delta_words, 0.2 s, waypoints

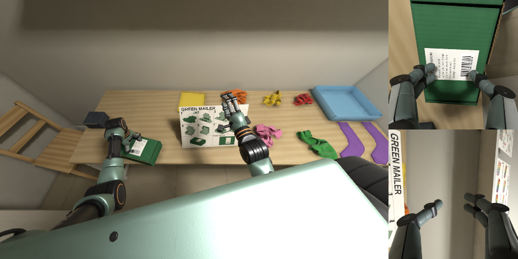R 129 407 391, -30 -3 95, -9 -99 -6, 39, tips 0 -29 145, 12 28 146, -12 27 146. L -367 751 347, 1 100 3, -26 3 -96, 64, tips 0 39 145, 12 -42 147, -12 -42 147. Base. Camera 857, 0 85 52, 100 0 0

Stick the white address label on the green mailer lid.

R near 1 close 1i500500500m500499500 L right 15 up 7 near 60 tipaway 19 tipright 5 close 3t500501501i500503499m500504499 B499500500
